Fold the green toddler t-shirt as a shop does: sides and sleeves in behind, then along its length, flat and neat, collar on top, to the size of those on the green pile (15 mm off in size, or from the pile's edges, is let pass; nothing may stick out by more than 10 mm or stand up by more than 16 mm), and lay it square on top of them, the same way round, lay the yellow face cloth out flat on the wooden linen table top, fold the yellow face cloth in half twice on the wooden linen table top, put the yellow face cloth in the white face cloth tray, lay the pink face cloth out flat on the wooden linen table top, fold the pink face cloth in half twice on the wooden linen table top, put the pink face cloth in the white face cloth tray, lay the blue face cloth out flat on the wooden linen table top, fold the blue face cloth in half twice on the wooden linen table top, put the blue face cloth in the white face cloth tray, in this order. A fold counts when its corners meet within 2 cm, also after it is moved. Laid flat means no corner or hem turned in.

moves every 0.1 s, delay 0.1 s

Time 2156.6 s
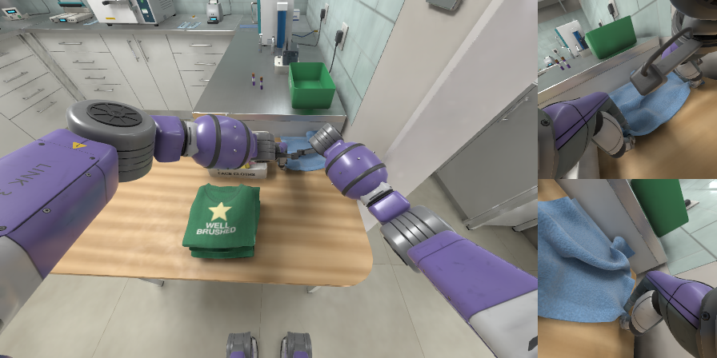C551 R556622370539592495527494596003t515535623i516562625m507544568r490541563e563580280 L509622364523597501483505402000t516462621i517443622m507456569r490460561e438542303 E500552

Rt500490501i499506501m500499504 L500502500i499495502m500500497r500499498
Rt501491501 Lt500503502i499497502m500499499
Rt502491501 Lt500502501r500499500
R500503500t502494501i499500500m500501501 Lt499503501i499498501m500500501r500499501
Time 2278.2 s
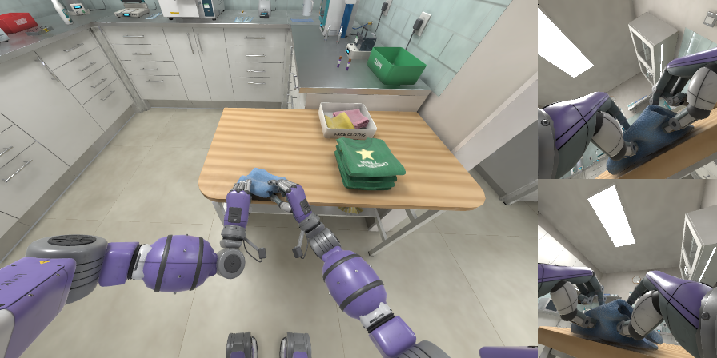C551 R496614332427526563502408540015t515525624i515567625m507543574r490540566e558603229 L479614333512541591500591459015t515474624i515432625m506456574r490460566e408581268 E500552

R503498497 L500499496
R505499494 L499499492i500498500
R507500492 L499500490
R507501491t500499500 L499500490e498499499
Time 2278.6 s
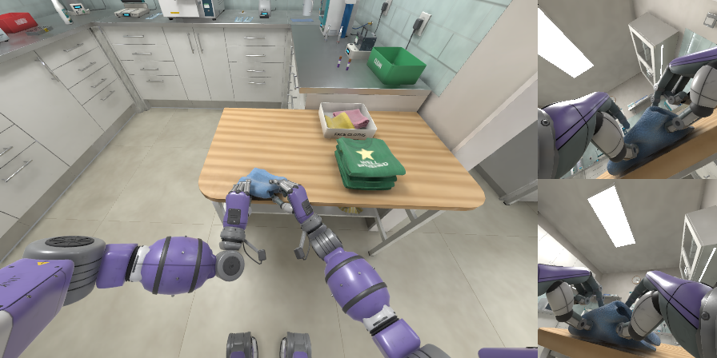C551 R497614331427526563502408540018t515523625i515570626m507543575r490540566e559603228 L478614331512540591500591459019t515477624i516430625m506456574r490460566e408581268 E500552

R507500491 L499501490
R507500492i500501500 L499500490t500501500
R507501491 L499500489
R506499492499500500500 L498499490499500500500
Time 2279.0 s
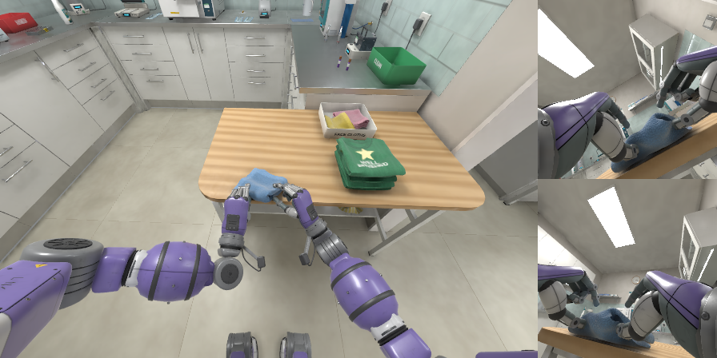C551 R501614327427526563502408540019t515523625i515571626m507543575r490540566e561602224 L478614327512541591500591459020t515478624i516429625m506456574r490460566e407581266 E500552

R504494494496500498500 L499494493496500500500
R502488498493500496500 L499489496493501500500
R501485499491500495500 L500485498491502499500
R501485499490500495500 L499485499490502500500
